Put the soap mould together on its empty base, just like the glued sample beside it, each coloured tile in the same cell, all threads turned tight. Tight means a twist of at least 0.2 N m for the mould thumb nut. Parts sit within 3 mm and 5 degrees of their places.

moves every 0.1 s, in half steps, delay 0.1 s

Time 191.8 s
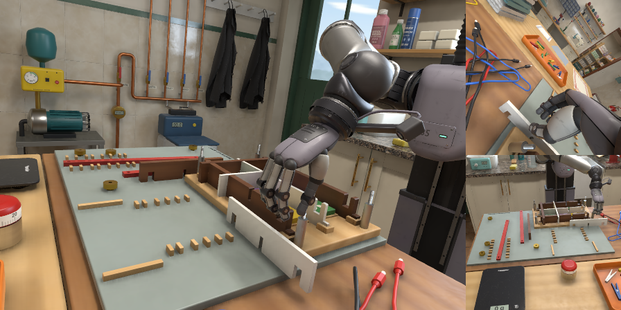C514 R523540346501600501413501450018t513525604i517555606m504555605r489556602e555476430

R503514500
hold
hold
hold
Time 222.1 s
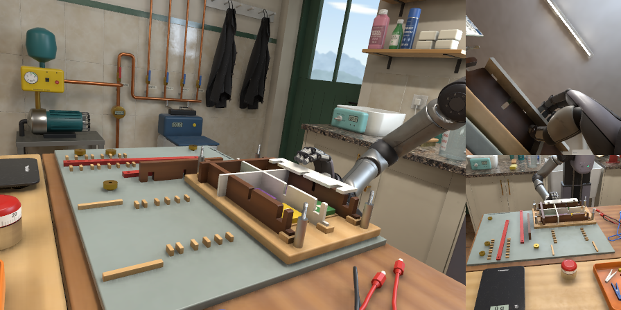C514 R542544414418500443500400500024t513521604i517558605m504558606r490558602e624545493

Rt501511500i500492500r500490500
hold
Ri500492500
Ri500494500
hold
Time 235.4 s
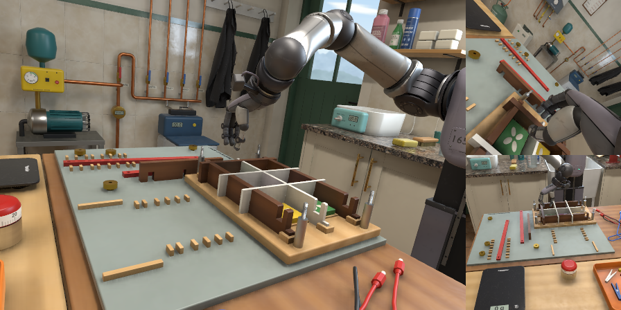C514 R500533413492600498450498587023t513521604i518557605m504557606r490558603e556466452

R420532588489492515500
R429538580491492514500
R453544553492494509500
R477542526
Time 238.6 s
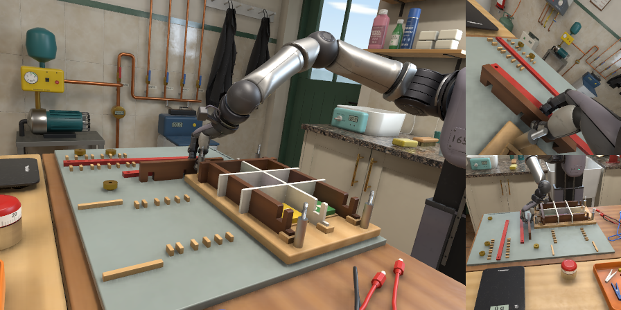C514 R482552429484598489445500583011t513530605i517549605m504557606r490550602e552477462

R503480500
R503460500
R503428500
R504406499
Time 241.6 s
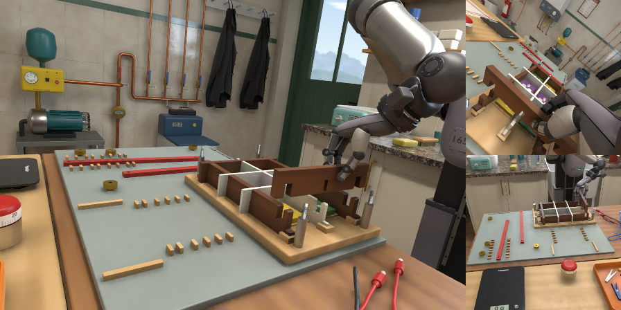C514 R546533376480597489446498584011t512530604i516550605m504557606r490549602e566459428

R503512497500492500500
R501520499500492500500
R501524499499494501500
R501526499
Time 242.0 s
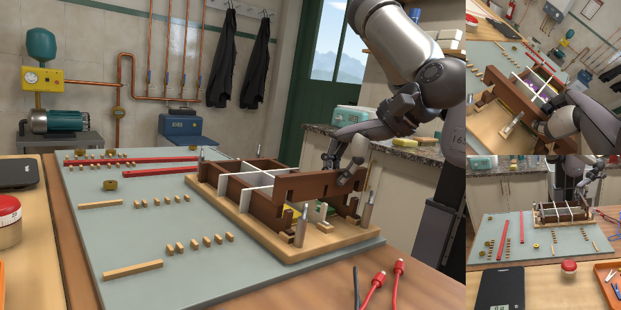C514 R546535376481597488442499582011t512530604i516550605m504557606r490549602e566460428

R501528499
R503528500
R501528501e491520492
R503528500
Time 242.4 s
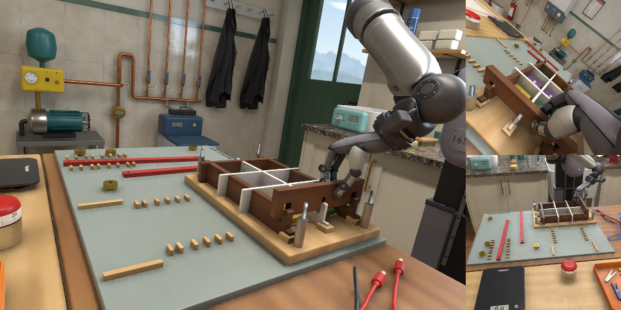C514 R546541376480597488442499581011t512530604i516550605m504557606r490549602e565462427

R501530499
R501528499
R501524499
R503514500
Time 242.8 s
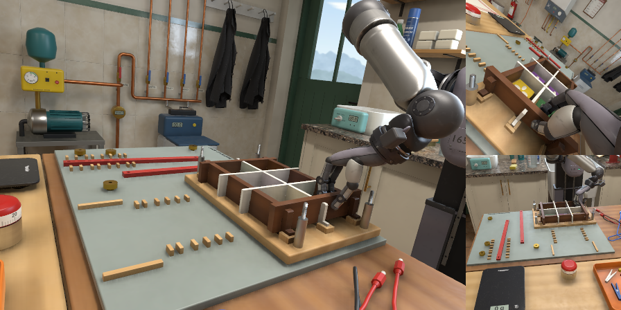C514 R546546376480597488442499581011t513531604i516550605m504557606r490549602e564465426

R503506500
hold
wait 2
Rt499500500i501499500r499500500
R503494500t500499500i500499500r500499500
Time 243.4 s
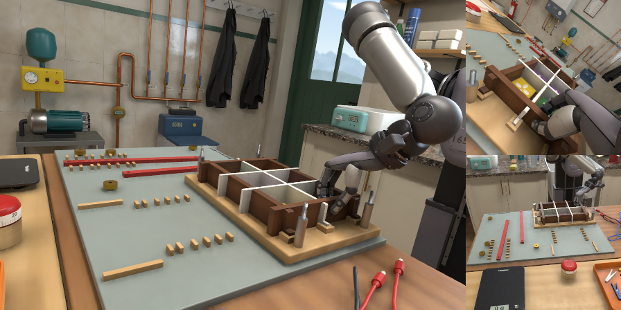C514 R546548376480597488442499581011t513530604i516550606m504557606r490549602e564466425

R503492500t500499500i500501500m500502500r500501500
R501490499t500498500i499502500m500503500r501503500
R501478499t500497500i499504500m500505500r500504500
R497462503t500493500i500507500m500505500r500508500
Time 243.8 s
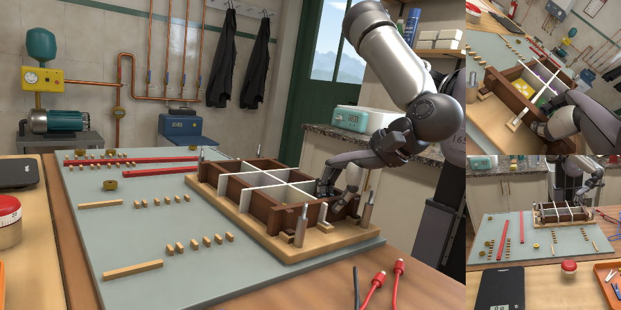C514 R546547376480597487442499581016t512528604i516553606m503559606r490552602e564466425

R480444520501500499500t500493500m500501500
R461436540503500497500i501503500m500497500
R437450564505500493500
R419474580506502492500i501500499
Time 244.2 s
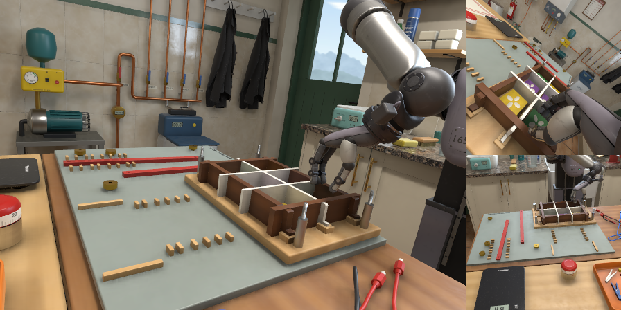C514 R542537380481598488442499581026t512521604i517559606m504560606r490559602e563461431

R407492588506502492500
R406498590505502493500
R406498590505502493500
R407498591505502493500
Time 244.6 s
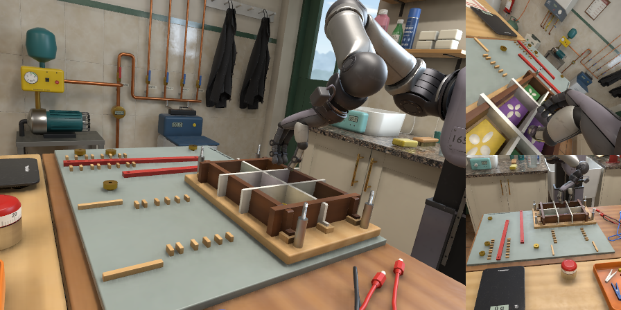C514 R525535396487599492443499582026t512521604i517558605m504559606r490559602e559461445

R407496591505502493500
R409498590505500493500
R407498588506500492500
R407498588506502492500
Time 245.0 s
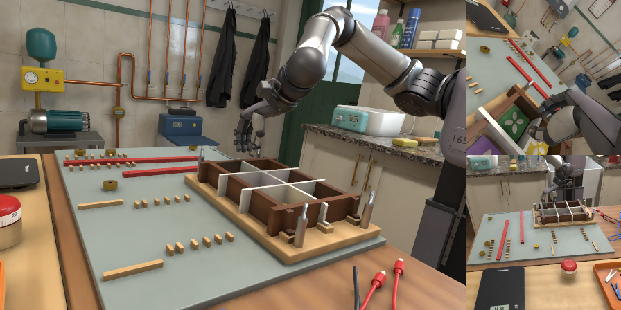C514 R508535413492600495443500582026t512521604i517559605m504559606r490559602e557463457

R406498590505502493500
R409498590505502493500
R410508588505500493500
R418522582505502493500
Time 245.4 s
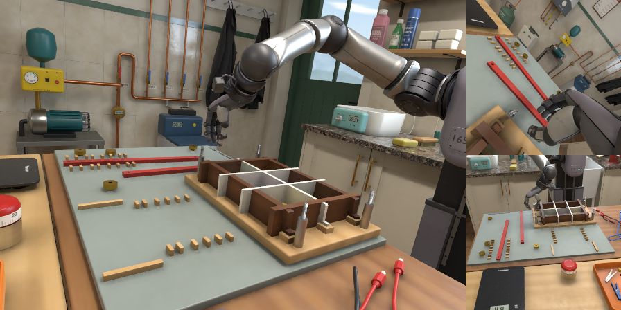C514 R491535429497600498444501583026t512521604i517559605m504559606r490559602e555468463

R439552560
R464576535
R485576513503500500500
R497560503
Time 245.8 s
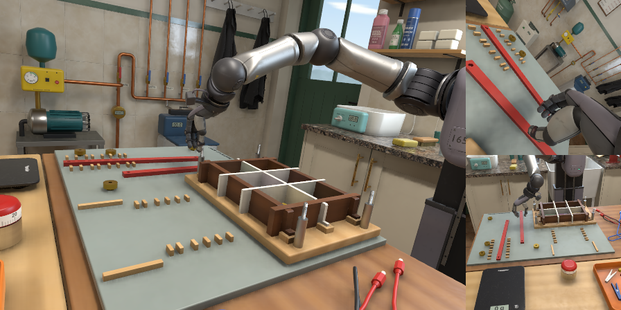C514 R480545439501600499445501583026t512521604i517559605m504559606r490559602e552475462

R501534499
hold
hold
hold
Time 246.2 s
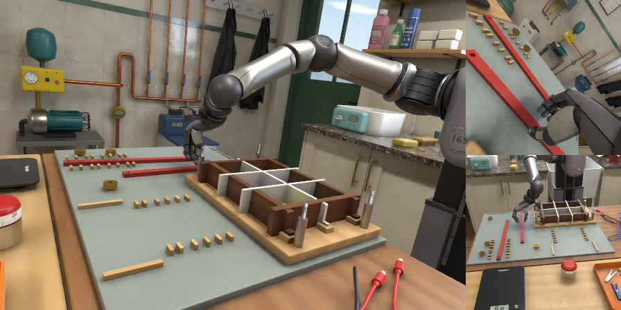C514 R479552439500600500445500583026t512521604i517559605m504559606r490559602e551480460

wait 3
R503508500
R503520500
R503528500500498500500
R501528499
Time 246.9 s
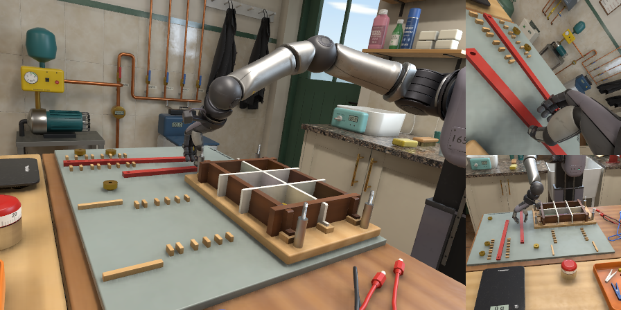C514 R479553439500600500445500583026t512521604i517559605m504559606r490559602e551480460

R501518499
hold
R504502499
hold
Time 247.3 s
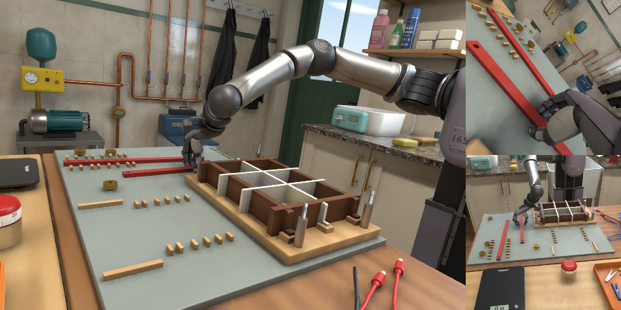C514 R479557439500600500444500583026t512521604i517559605m504559605r490559602e550482459

hold
R501498499
R501494499t501499500
hold
Rt500499500
hold
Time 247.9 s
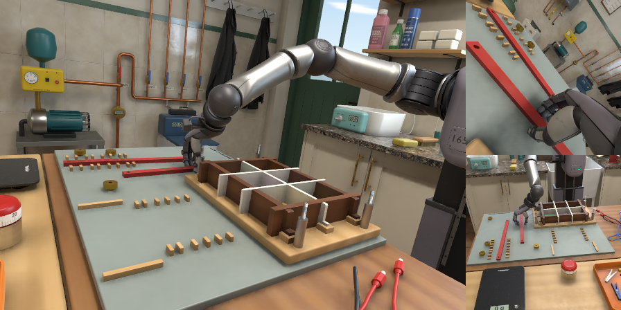C514 R479557439500600500444500583026t513520604i517559605m504559606r490559602e550482459

hold
Rt501508500i500493500m500494499
hold
Ri500494500m500495500
Ri500496500
Rt500504500i500494500m500496500
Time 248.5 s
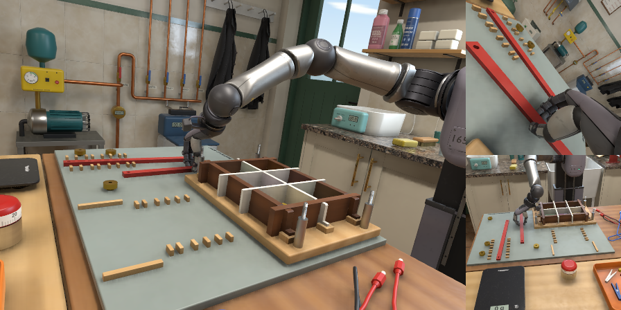C514 R479557439500600500444500583016t514525605i518554605m504554605r490559602e550482459

R504498499t500505499i500492499m500495499
Rt500507499i500490498m500494499
Rt500509498i500490497m500494498
Rt500511497i500491496
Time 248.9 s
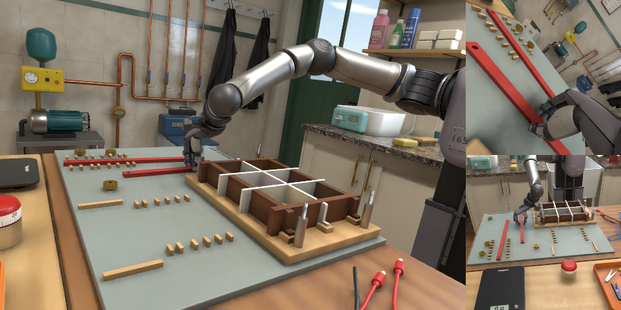C514 R479556439500600500444500583014t513525605i518551606m503552606r490559602e550482460

Rt500514496i499494497m500496497
hold
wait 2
R503482500
R503462500
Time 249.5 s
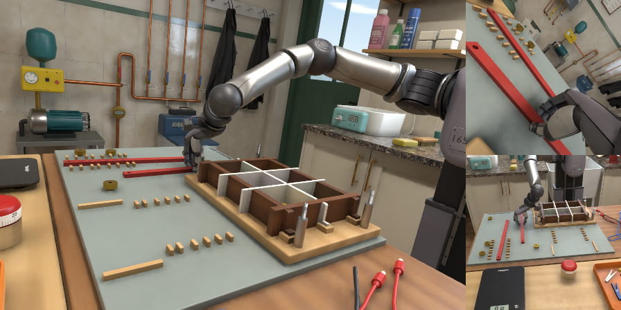C514 R480557439500600500444500583014t513526605i518552605m503552605r490559602e550482460

R503432500
R501408499
R503394500
R506392497500498500500
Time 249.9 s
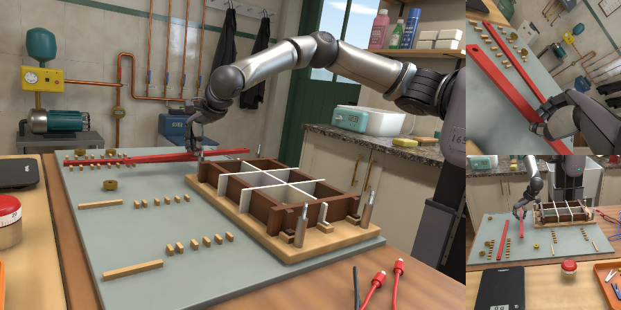C514 R479545439500600500444500583014t513526605i518552605m503552605r490559602e552477461

R520396490500488500500
R538406479500474500500
R563434468500456500500
R580462461500444500500
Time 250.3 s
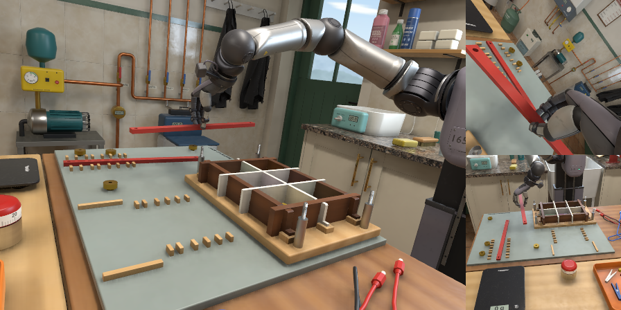C514 R483527437500600500436500577014t513526605i518552605m503552605r490559602e555468466

R592486456500436500500
R593494451500434500500
R595498450500434500500
R595498450499434499500e524510559
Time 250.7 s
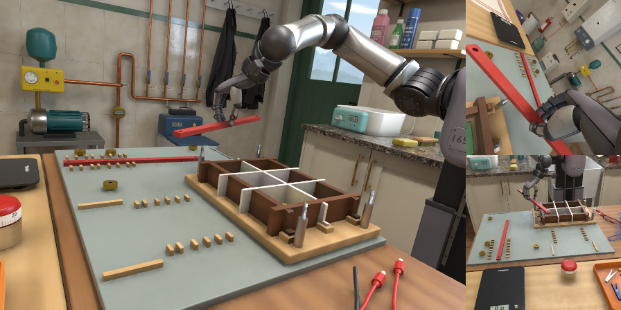C514 R499525429500600500411500546014t513526605i518552605m503552605r490559602e561463479

R595498450499432499500e521518556
R593498451499432499500
R593498451500434500500
R593498451500434500500
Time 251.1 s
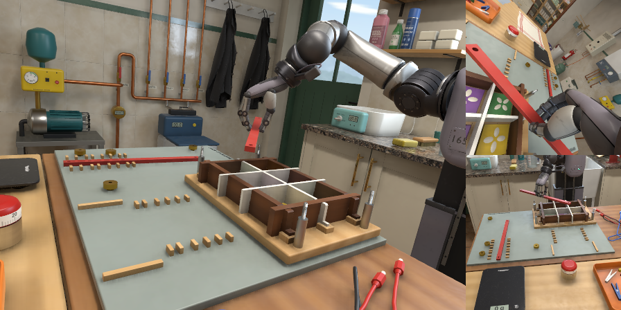C514 R516525421500600500400500506014t513526605i518552605m503552605r490559602e565465489

R593498451500434500500
R593500451499434499500
R588508454499436499500
R579518459499444499500
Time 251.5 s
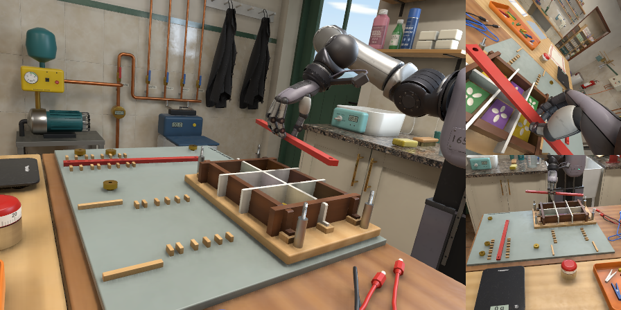C514 R533525412500600500406500465014t513526605i518552605m503552605r490559602e568467494

R553530472500462500500
R526536484
R509526495
hold
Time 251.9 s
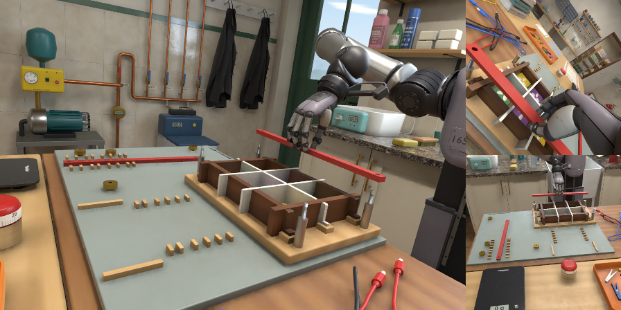C514 R541530408499600500416499446014t513526605i518552605m503552605r490559602e567469495

hold
R501498499
hold
hold
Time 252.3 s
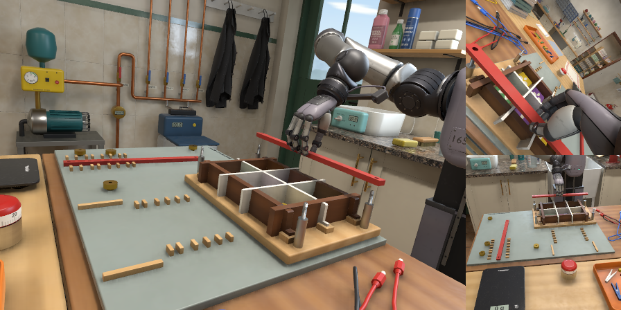C514 R541531408500600500416500446014t513526605i518552605m503552605r490559602e567470495

hold
hold
R500504500499498499500
R499512499497498497500
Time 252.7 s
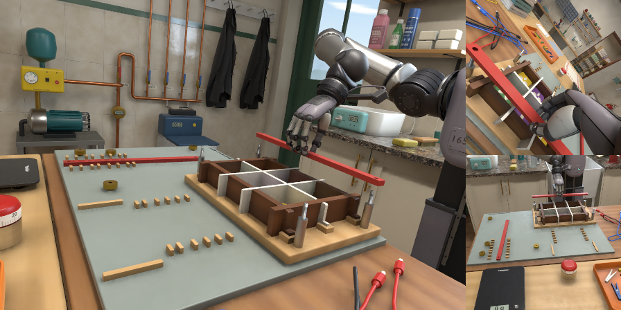C514 R541531408500600499416500446014t513526605i518552605m503552605r490559602e567470495

R499514499
R499512499
R501510499
R501508499
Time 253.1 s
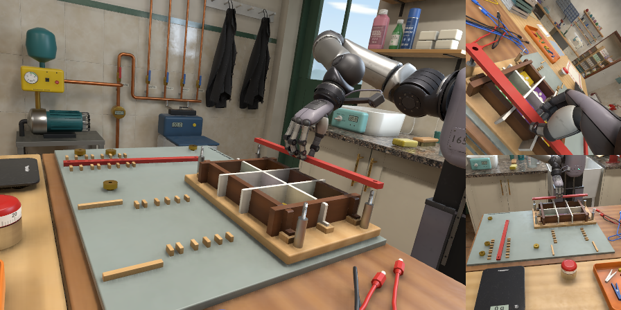C514 R541534408501600498416500445014t513526605i518552605m503552605r490559602e566471495

R501508499
R501508499
R501512499
R503514500
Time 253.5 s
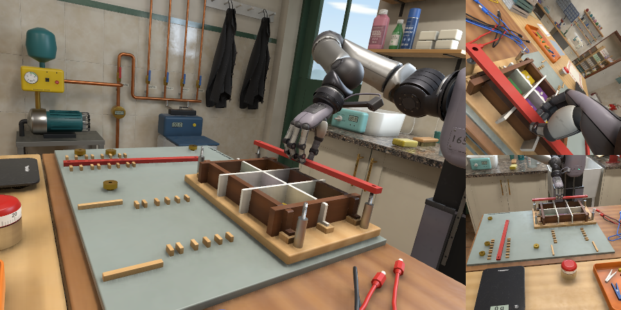C514 R541536408501600498416500445014t513526605i518552605m503552605r490559602e566471495

R503518500
R501520499
R501518499
R501516499
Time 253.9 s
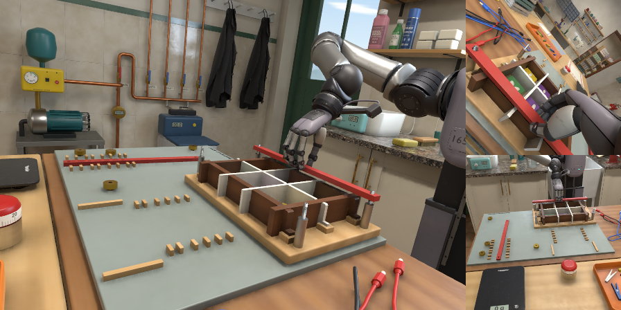C514 R541539408501600498416500445014t513526605i518552605m503552605r490559602e565472494

hold
hold
hold
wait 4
R503500497
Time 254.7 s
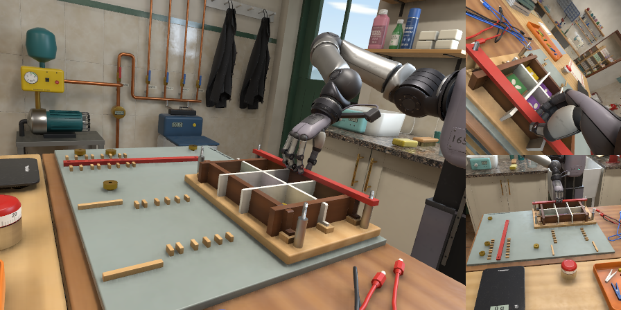C514 R541541408501600498416500445014t513526605i518552605m503552605r490559602e565473493

hold
hold
R501500499
hold
hold
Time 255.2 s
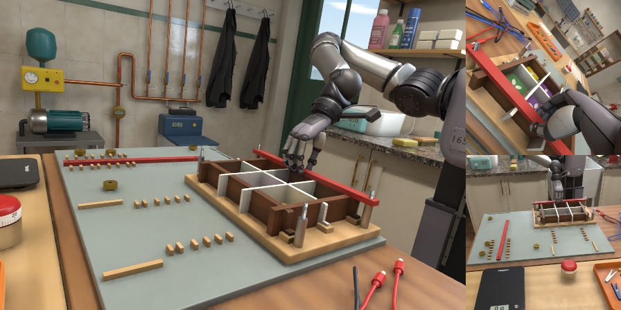C514 R541541408501600498416500445014t513526605i517552605m503552605r490559602e564473493

R501498499t499501500i500499500m500500501
R501494499t500499500i500499500m500499500
R501486499t500499500i500501500m500501500r500502500
R501476499t500498499i500502499m500502499r500503500
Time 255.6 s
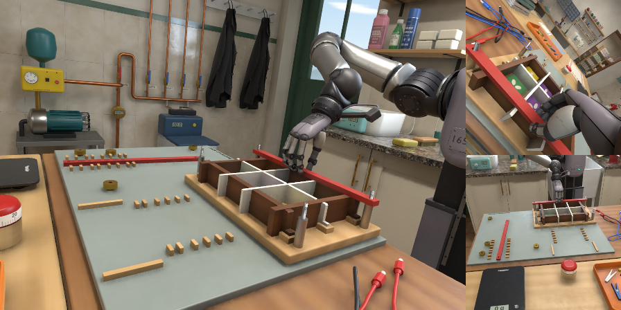C514 R541541408501600498416500445016t513524605i518553606m503553606r490559602e565472493

R501462499t500497500i500504500m500504500r500505500
R501452499t500494500i500507500m500507500r500506500
R501452499t500495500m500505500r500502500e509498510
R501462499r500498500e507500510
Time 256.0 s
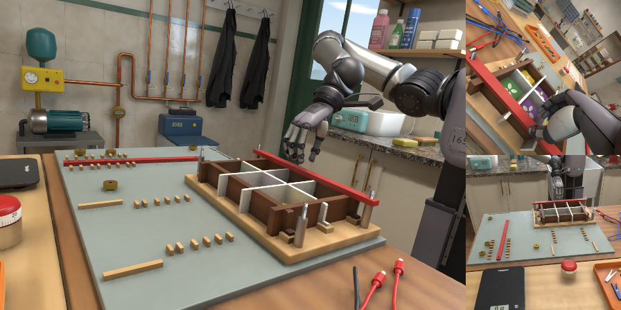C514 R541534408501600498416500445025t513520605i518558605m503558605r490565602e566471495

R501478499499500499500t500499499r500495500
hold
hold
hold
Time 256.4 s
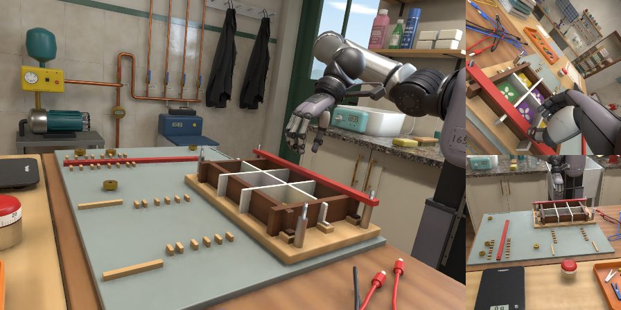C514 R541530408502600498416500445029t513519604i518560605m503560605r490560602e567471496

hold
B504500500
B516501500
B532502501
B545503502
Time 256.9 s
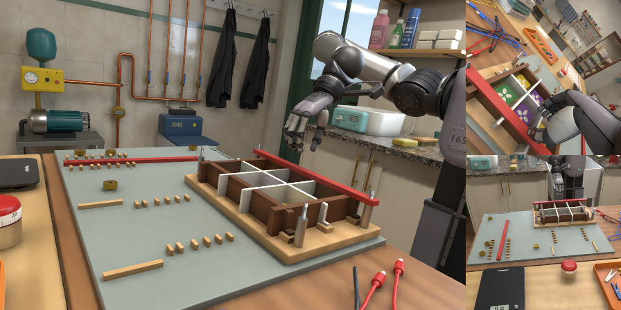C514 R538530406501600497416499445029t513518604i518560605m503560605r490560602e565471494

B551503502
B549503501
B539502501
B524501501
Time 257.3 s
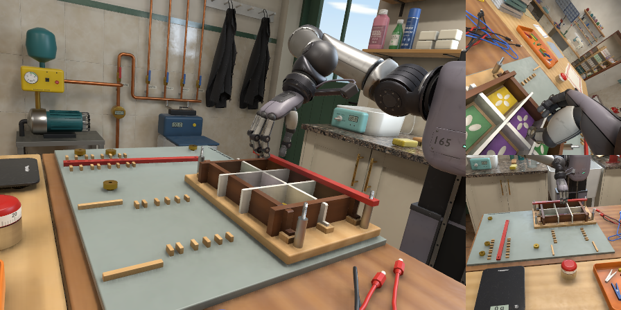C514 R520531392502600498417501445029t513518604i518560605m503560605r490560602e548471482

hold
hold
hold
hold
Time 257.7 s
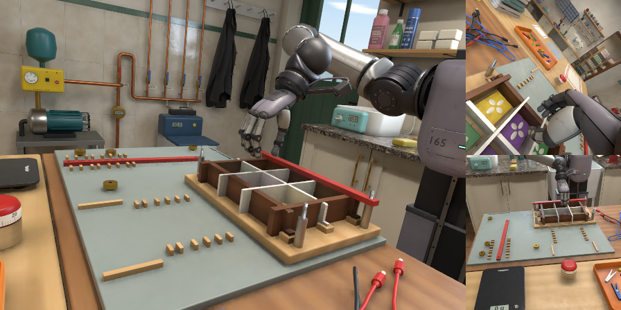C514 R518530390502600497417500445029t513518604i518560605m503560605r490560602e543471479

hold
hold
hold
hold
